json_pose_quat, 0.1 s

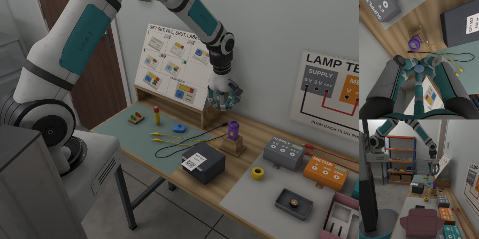R 590 -288 1012, 13 -6 -99, 22 97 -3, 22, tips 0 -18 147, 17 -6 146, 11 16 146, -12 16 147, -18 -6 146. Camera -288 -437 1601, 75 28 -59, 31 -95 -6
{"arm": {"position": [0.590, -0.288, 1.012], "rotation": [0.067, 0.111, 0.991, -0.025], "gripper": 0.022, "thumb": [0.000, -0.018, 0.147], "index": [0.017, -0.006, 0.146], "middle": [0.011, 0.016, 0.146], "ring": [-0.012, 0.016, 0.147], "little": [-0.018, -0.006, 0.146]}}

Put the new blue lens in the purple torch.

{"arm": {"position": [0.591, -0.319, 1.006], "rotation": [0.014, 0.111, 0.994, -0.009], "gripper": 0.007, "thumb": [0.000, -0.010, 0.143], "index": [0.006, -0.002, 0.140], "middle": [0.004, 0.006, 0.140], "ring": [-0.004, 0.005, 0.141], "little": [-0.008, -0.003, 0.141]}}
